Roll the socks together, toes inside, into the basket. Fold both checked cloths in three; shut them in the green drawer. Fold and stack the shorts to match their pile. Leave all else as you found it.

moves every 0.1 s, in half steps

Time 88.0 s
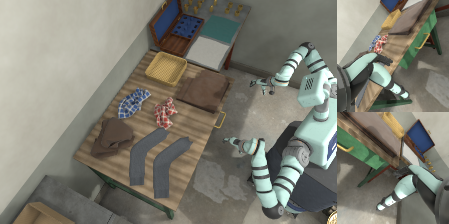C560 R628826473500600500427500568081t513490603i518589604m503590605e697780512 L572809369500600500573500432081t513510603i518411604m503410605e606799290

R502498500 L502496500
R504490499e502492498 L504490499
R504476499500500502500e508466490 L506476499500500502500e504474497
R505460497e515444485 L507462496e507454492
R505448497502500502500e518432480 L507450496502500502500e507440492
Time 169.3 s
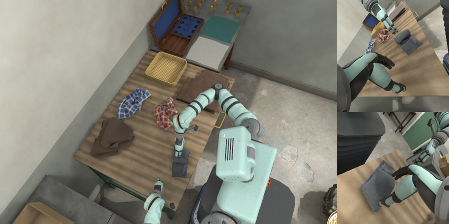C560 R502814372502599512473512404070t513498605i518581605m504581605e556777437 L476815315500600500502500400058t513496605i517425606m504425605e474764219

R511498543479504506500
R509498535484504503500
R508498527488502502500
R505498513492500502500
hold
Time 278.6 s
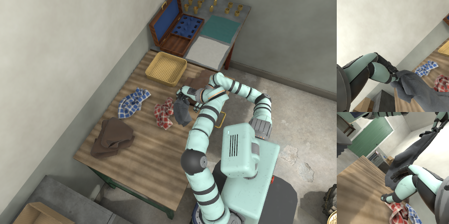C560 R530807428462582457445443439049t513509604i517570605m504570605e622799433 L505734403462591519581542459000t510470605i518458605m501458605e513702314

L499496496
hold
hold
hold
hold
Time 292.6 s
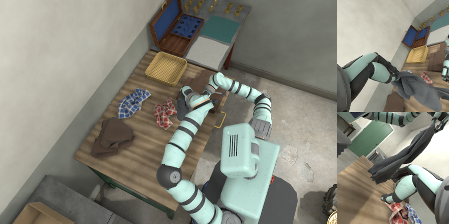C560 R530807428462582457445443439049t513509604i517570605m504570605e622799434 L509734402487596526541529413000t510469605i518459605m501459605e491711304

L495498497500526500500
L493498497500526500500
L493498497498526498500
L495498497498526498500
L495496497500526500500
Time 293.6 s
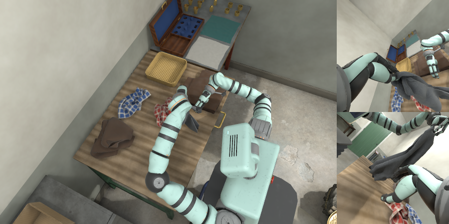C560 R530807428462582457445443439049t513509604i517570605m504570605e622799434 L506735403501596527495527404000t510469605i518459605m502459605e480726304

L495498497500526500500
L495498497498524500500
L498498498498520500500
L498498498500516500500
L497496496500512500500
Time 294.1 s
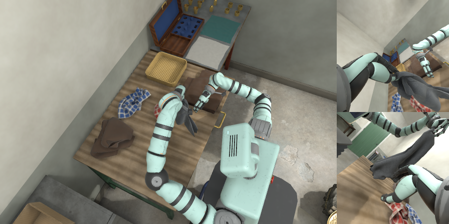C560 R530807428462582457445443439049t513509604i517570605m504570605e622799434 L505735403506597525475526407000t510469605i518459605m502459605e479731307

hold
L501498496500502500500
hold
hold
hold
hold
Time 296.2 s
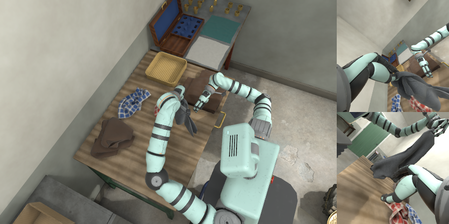C560 R530807428462582457445443439049t513509604i517570605m504570605e622799434 L505735403507597525472526408000t510469605i518459605m502459605e479732308

L496504501
L489510506
L482518512
L479524515
L482528510
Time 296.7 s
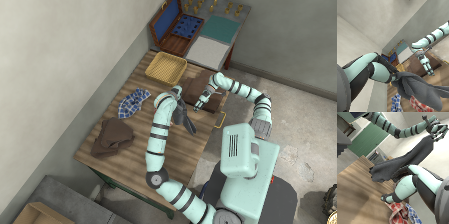C560 R530807428462582457445443439049t513509604i517570605m504570605e622799434 L501739406507597525472526408000t510469605i518459605m502459605e479735310

L486530503
L488532492
L486536482
L485536477
L484534473
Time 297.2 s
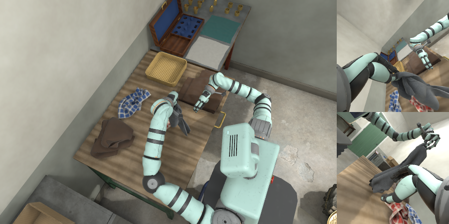C560 R530807428462582457445443439049t513509604i517570605m504570605e622799434 L497750404507597525472526408000t510469605i518459605m502459605e475743306

L484534471
L486534472
L486532472
L486532472
L486532472
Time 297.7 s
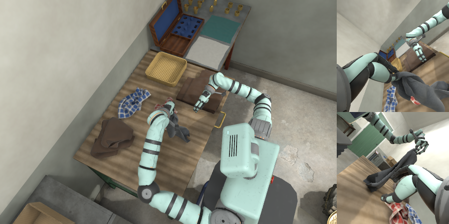C560 R530807428462582457445443439049t513509604i517570605m504570605e622799434 L492760397507597525472526408000t510469605i518459605m502459605e469750298

L486530470
L486530470
L486530470
L486530470
L486530470
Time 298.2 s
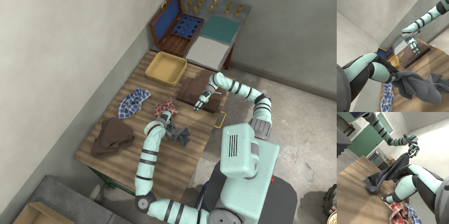C560 R530807428462582457445443439049t513509604i517570605m504570605e622799434 L488769390507597525472526408000t510469605i518459605m502459605e466758290

L486528472
L486524474
L491518477
L494512483
L498506490
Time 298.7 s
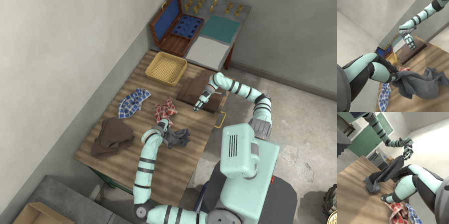C560 R530807428462582457445443439049t513509604i517570605m504570605e622799433 L485776384507597525472526408000t510469605i518459605m502459605e464763283

hold
hold
L499496496
L493496487
L488498474
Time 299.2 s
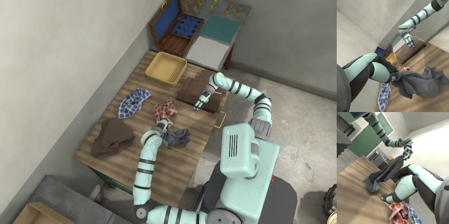C560 R530807428462582457445443439049t513509604i517570605m504570605e622799434 L484777383507597525472526408000t510469605i518459605m502459605e464763282

L482502463
L476506454
L475508448
L475510448
L475514448
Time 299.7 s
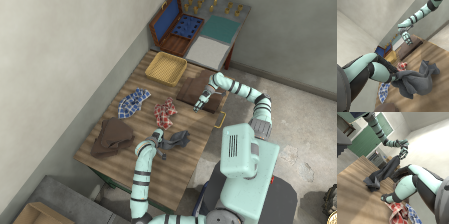C560 R530807428462582457445443439049t513509604i517570605m504570605e622799433 L478779372507597525472526408000t510469605i518459605m502459605e462766270

L477516448498500500500
L479520449
L481526451496498501500
L484532452
L488534451496498499500
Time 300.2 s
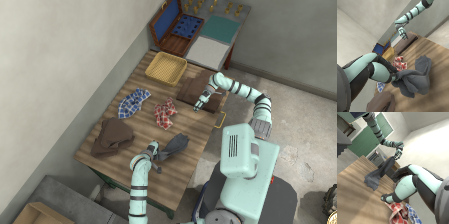C560 R530807428462582457445443439049t513509604i517570605m504570605e622799434 L472786357506597523473524407000t510469605i518459605m502459605e464770256

L490536451496498501500e510510453
L490538451496498501500
L490538451496498501500
L490538453494498501500
L491536455494498501500
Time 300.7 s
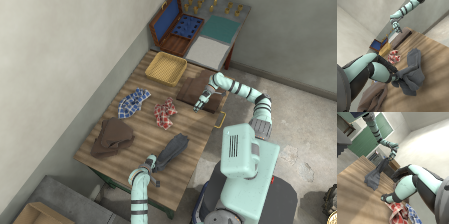C560 R530807428462582457445443439049t513509604i517570605m504570605e622799433 L468798344505598520475520405000t510469605i518459605m502459605e467774243

L490534453492498502500
L492536453492498502500
L494538454492496502500
L495538456492496502500
L495536456494498501500
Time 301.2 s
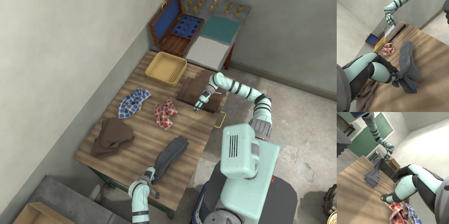C560 R530807428462582457445443439049t513509604i517570605m504570605e622799433 L466809332503599513478514403000t510469605i518459605m502459605e472775233

L495536458494498501500
L498534462494498501500
L499526467494498501500
L499516478
L501508487498500500500
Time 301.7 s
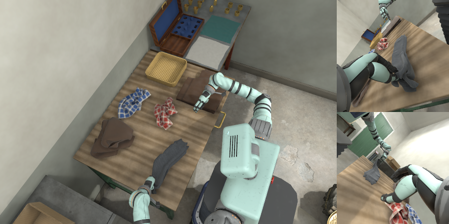C560 R530807428462582457445443439049t513509604i517570605m504570605e622799433 L465817322502600509479509403000t510469605i518459605m502459605e476776226

hold
hold
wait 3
L500496500
hold
L500498500
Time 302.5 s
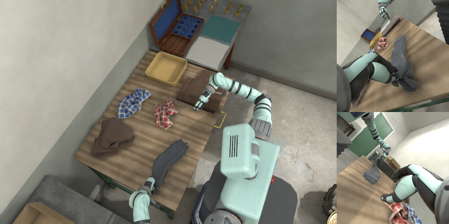C560 R530807428462582457445443439049t513509604i517570605m504570605e622799433 L465818322502600509479509403000t510469605i518459605m502459605e476776226

L502498500
hold
R501498496t500504500i500497500m500497500
R496502489504500497500t500505500m500499500
R487506478507500494500t501515498i500491499m500495499
R479510468509498494500t500501500i500499500m500499500
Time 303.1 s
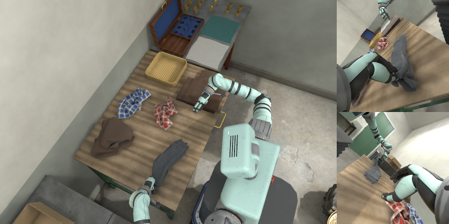C560 R529808426464584459444445438040t513515604i517566605m504567605e622799434 L465818322502600509479509403000t510469605i518459605m502459605e476776226

R475514458511498492500t500511498i500492499m500495499
R471518451512500489500t499495501i500502501m500499501
R467520448514500487500
R466520446514500487500
R466520446514500489500i500501500
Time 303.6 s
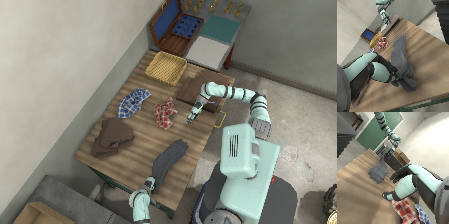C560 R520814413474592469439460431038t512514605i517565606m504565606e615798437 L465818322502600509479509403000t510469605i518459605m502459605e476776226

R467520448514500489500
R468520447514500489500
R469518451512500489500
R472516455512498491500
R478512464509498494500
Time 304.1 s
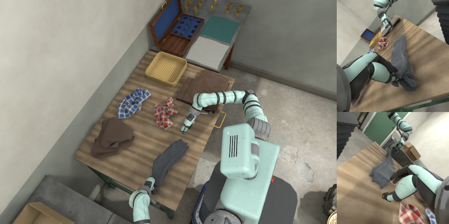C560 R512821400484597482437476427039t512513605i517565606m504565606e602798440 L465818322502600509479509403000t510469605i518459605m502459605e476776226

R484508473505500495500
R493502485504500497500
hold
hold
hold
R502498500
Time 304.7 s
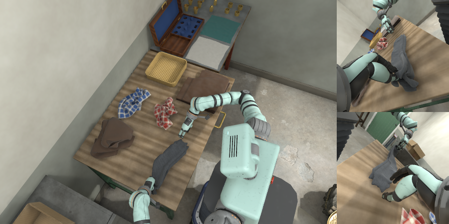C560 R509822396486598484436479426039t512513605i517565606m504565606e597798440 L465818322502600509479509403000t510469605i518459605m502459605e476776226

hold
R502498502
hold
R502498500
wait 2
R501504496498500502500
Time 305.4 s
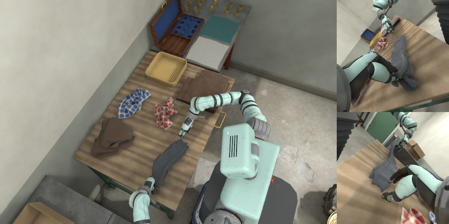C560 R509823397486598484436479426039t512513605i517565606m504565606e597798440 L465818322502600509479509403000t510469605i518459605m502459605e476776226

R501510494495498505500
R500514490489498508500
R501520487488496511500
R499522488486496511500
R499520488486496511500
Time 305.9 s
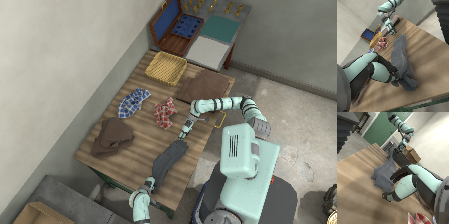C560 R509828393479594473441466427039t512513605i517565606m504565606e600806435 L465818322502600509479509403000t510469605i518459605m502459605e476776226

R499516488486496513500
R498514490486496513500
R496512491484496512500
R498508490484498512500
R496504493486500511500
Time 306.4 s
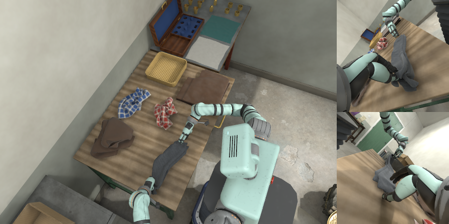C560 R507832390469586459448449432039t512513605i517565606m504565606e602815428 L465818322502600509479509403000t510469605i518459605m502459605e476776226

R494502491488500511500
R493502487493500508500
R490502482496500503500
R485500479496498503500
R485500477t500497500
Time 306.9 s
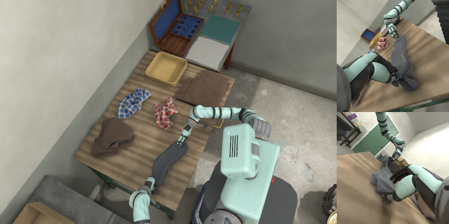C560 R504832386465582454451442434037t512515604i517565606m504565606e601819424 L465818322502600509479509403000t510469605i518459605m502459605e476776226

R488500480498500500500
R490500484t501496500
R494500491
Rt501496500
hold
hold
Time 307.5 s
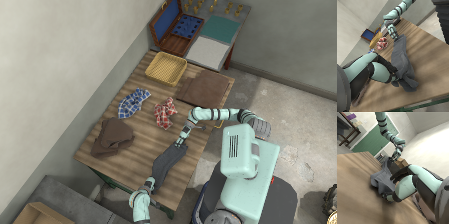C560 R502832384465581453451442435039t513514604i517565606m504565606e598820423 L465818322502600509479509403000t510469605i518459605m502459605e476776226

R504502501t500503501i500495500m500494500
R505504503t499504501
R505504503t500504501i500494500m500494500e502510491
R504504501t500504500i500494500m500494500e500510490
R502504500t500504500i500494500m500494500e499504496
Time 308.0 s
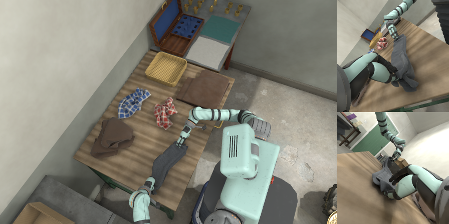C560 R503833384465581453451442435023t513522604i517558606m504557606e599821422 L465818322502600509479509403000t510469605i518459605m502459605e476776226

R502502500t500503500i500494500m500494500
R502502502t500503500i500494499m500494499
R502502502t500503500i500494499m500494499
R504502501i500495500m500494500
R504502501t499502500m500495500
